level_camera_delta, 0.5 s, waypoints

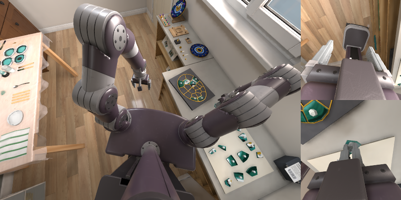R 534 748 248, 0 100 -2, 98 1 19, 12. L -60 625 345, 0 100 0, 99 0 -17, 94. Base. Camera 1589, 0 93 36, 100 0 0

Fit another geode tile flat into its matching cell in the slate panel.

R455502628501426501488 L500500500500500500500 B500500500
